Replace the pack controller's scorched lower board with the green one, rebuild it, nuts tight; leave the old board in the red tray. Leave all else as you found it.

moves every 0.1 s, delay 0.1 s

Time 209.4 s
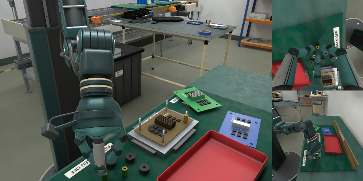C527 R487585345500600500489500599022t500481652i517510652m483510652e462550420

R525486523
R532496530
R537501534
R539501535
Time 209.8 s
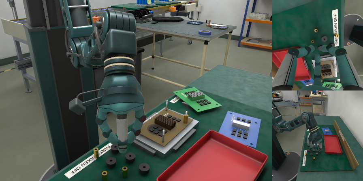C527 R497579354500600500489500599022t500481652i517510652m483510652e465551423

R539501535
R539501536
R539501536
R538501535
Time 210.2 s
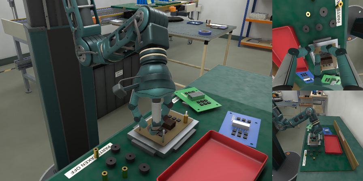C527 R516580371500600499489501599022t500481652i517510652m483510652e470551429

R537501534
R536501533
R532500529
R526500524
